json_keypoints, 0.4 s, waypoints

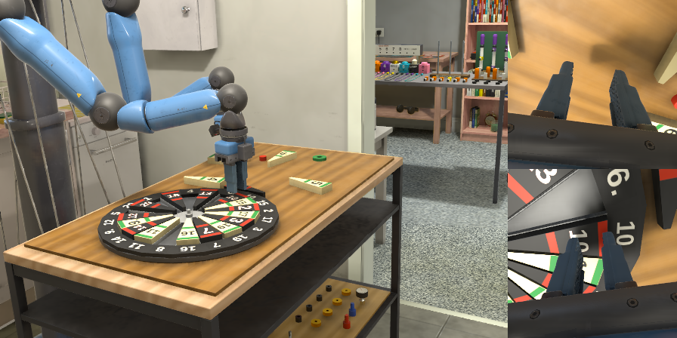R 606 -5 71, 0 0 -100, 20 98 0, 24. L 429 248 73, 9 0 -100, -25 97 -2, 42. Base. Camera 1438 -1265 569, -50 81 -29, 86 51 -5
{"right": {"points": [606.6, -4.8, 191.0, 601.6, -27.0, 71.1, 610.7, 16.5, 70.9]}, "left": {"points": [417.9, 247.4, 192.3, 421.4, 277.6, 72.1, 437.2, 217.4, 73.6]}, "base": [0.0, 0.0, 0.000]}

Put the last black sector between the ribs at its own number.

{"right": {"points": [609.8, 65.3, 187.4, 605.0, 43.5, 67.4, 614.1, 87.0, 67.3]}, "left": {"points": [364.9, 315.5, 188.2, 369.6, 349.1, 68.9, 378.8, 287.5, 68.2]}}
